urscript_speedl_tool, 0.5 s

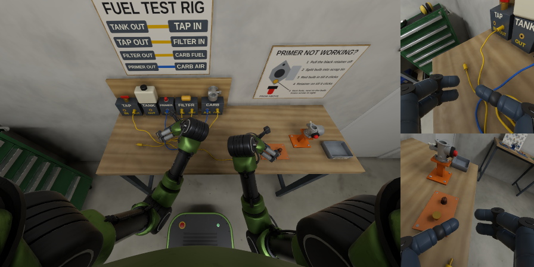R 308 577 292, 85 53 -5, 20 -39 -90, 23, tips 0 -21 129, 12 19 131, -12 19 130. L -183 574 391, -84 52 12, 36 39 85, 22, tips 0 20 129, 12 -19 130, -12 -19 131. Base. Head 0 56. Camera 1558, -1 83 56, 100 1 0

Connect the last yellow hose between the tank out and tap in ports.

speedl(in_tool([-0.003, -0.001, -0.011, 0.00, 0.01, 0.00]), a=5) # right
rq_move(209) # right
set_thumb([0.000, 0.000, 0.000]) # right
set_index([0.000, 0.000, 0.000]) # right
set_middle([0.000, 0.000, 0.000]) # right
speedl(in_tool([0.003, -0.002, 0.010, 0.00, 0.00, 0.00]), a=5) # left
rq_move(209) # left
set_thumb([0.000, 0.000, 0.000]) # left
set_index([0.000, 0.000, 0.000]) # left
set_middle([0.000, 0.000, 0.000]) # left
set_base([0.007, 0.202, 0.007])
set_head([0.00, 0.00])
